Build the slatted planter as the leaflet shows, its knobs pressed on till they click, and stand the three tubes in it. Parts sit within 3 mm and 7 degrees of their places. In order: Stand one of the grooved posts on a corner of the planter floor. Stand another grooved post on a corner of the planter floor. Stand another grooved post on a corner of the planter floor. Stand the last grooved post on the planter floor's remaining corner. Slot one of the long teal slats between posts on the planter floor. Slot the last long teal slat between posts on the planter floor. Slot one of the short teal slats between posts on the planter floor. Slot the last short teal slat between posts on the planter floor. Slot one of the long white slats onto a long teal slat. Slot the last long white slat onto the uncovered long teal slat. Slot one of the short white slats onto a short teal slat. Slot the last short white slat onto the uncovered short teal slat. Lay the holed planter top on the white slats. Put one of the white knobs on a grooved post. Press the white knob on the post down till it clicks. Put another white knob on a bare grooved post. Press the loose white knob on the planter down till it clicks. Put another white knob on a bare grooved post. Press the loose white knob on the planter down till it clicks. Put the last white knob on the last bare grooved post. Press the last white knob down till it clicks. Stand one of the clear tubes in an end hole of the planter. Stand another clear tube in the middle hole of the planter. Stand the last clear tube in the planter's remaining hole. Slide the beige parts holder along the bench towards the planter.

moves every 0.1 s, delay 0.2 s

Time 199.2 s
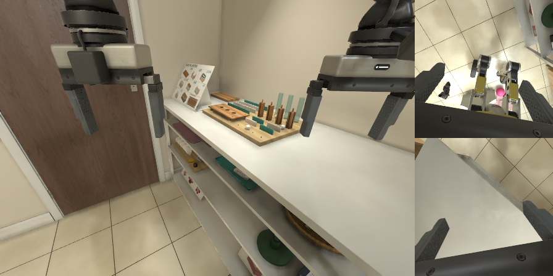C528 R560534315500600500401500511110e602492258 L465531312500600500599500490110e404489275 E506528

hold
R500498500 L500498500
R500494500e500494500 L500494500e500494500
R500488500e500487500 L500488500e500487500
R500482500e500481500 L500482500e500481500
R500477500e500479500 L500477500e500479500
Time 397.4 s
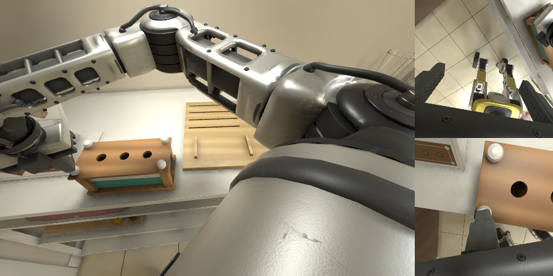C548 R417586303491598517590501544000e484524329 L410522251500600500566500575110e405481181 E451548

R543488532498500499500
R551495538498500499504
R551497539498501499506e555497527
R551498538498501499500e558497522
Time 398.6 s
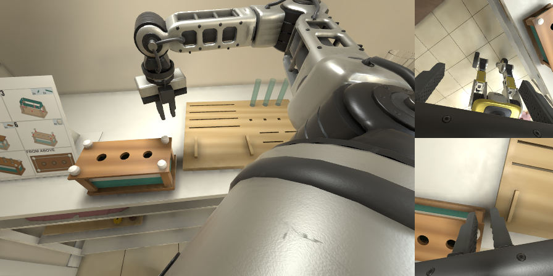C548 R476579346495599509590501543020e551524345 L410521251500600500566500575110e405481180 E451548

R551498538498500499503
R551499538498500499500
R551499538498500498503
R550498538
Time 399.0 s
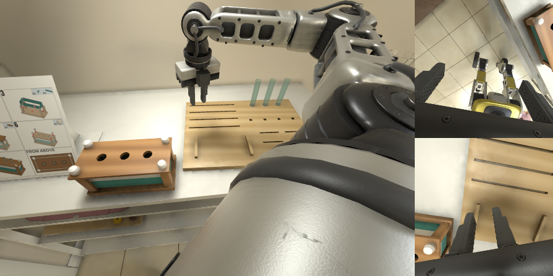C548 R501578364496600506590501543029e570527338 L410521251500600500566500575110e405481180 E451548

R550498538499500499504
R551498538498501499500
R551498538498501499503
R550498538499500498500
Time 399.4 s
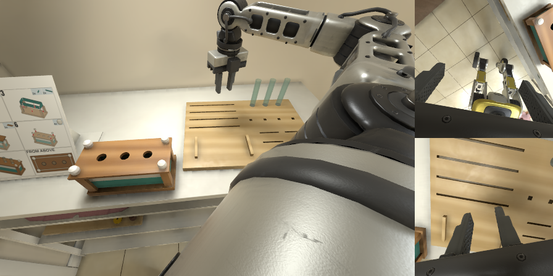C548 R520577379497600504591501542033e579529333 L410521251500600500566500575110e405481180 E451548

R550498538499500498503
R549498537499500499500
R545499534499500499500
R534502526499500499500
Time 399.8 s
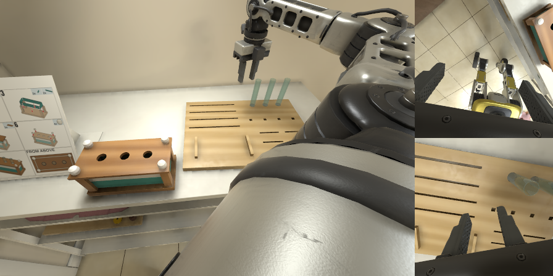C548 R542577394499600501591501542039e579529332 L410521251500600500566500575110e405481180 E451548

R522506518
R510505509
R503502503
hold
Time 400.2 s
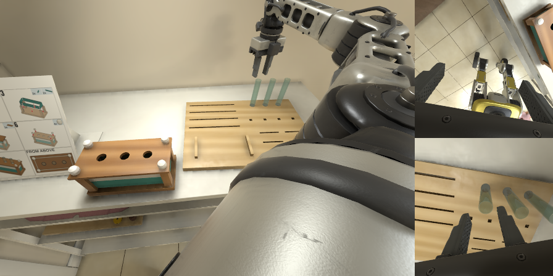C548 R553578402499600500591501542039e576529334 L410521251500600500566500575110e405481180 E451548

hold
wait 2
R499515500
R499530500
R500533500
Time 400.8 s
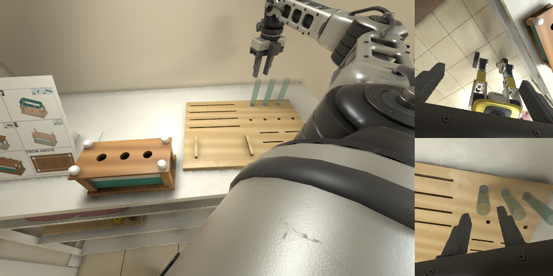C548 R553579402499600500591500542039e576529334 L410521251500600500566500575110e405481180 E451548

R500527500
R500516500
R499506500
hold
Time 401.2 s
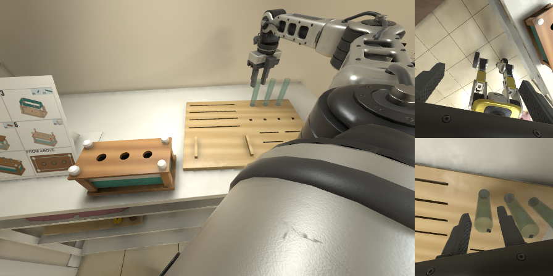C548 R553592402500600500591500542039e576530334 L410521251500600500566500575110e405481180 E451548

R500500500
R500500500500500499461
hold
hold
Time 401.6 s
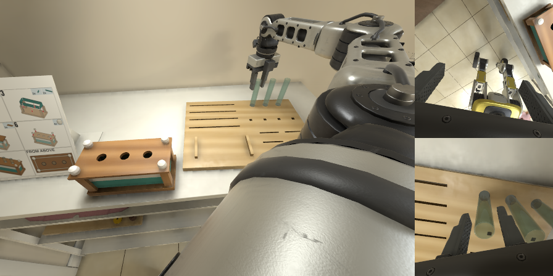C548 R553592402500600500591500542024e576530335 L410521251500600500566500575110e405481180 E451548

hold
R500498500
R499487499
R496477496
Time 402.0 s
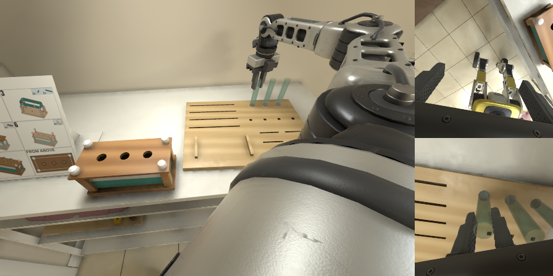C548 R552592402501600500591500542022e576530335 L410521251500600500566500575110e405481180 E451548

R484476485
R471480473
R463483465499499500500
R461485464
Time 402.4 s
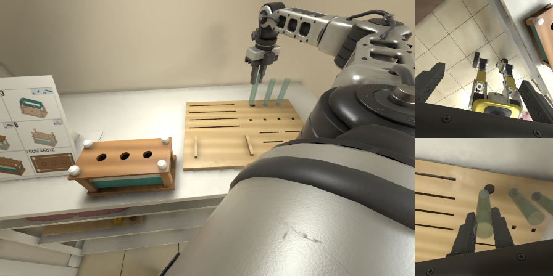C548 R546583396501600500591499542022e579529332 L410521251500600500566500575110e405481180 E451548

R460486464
R461486463
R461486463
R460486463500499501500
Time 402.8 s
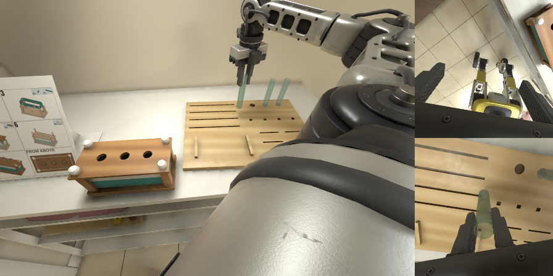C548 R527576379501600500590499543022e580529331 L410521251500600500566500575110e405481180 E451548

R460487463
R460486464
R461486464
R461486464e477494514 Le500500500
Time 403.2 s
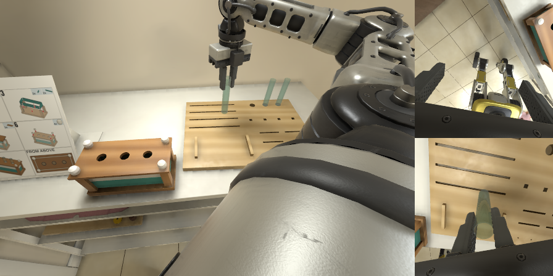C548 R512570366500600501590500543022e576528335 L410521251500600500566500575110e405481180 E451548

R461486463e474492514
R461485464e468492515
R461486464e466491514
R461487464499499500500
